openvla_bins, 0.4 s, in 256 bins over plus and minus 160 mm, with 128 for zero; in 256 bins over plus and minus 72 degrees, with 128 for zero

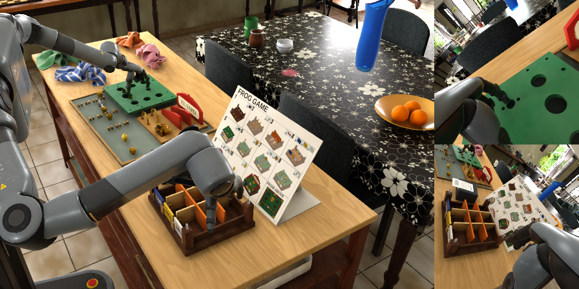R 4 149 1000, -1 81 58, 29 -56 78, 96, tips 17 -13 122, 29 106 123, 6 107 125, -18 107 121. L -359 -261 1957, 1 81 58, -75 39 -53, 56, tips 17 4 124, 28 -93 125, 6 -44 75, -13 -40 67. Base. Camera 983, -1 -82 -58

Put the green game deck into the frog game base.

128 128 128 128 128 128 255 128 128 128 128 128 128 128 128 128 128 128 128 128 142 138 128 128 128 137 128 123 129 128 132 128 128 128 127 128 128 128 128 128 128
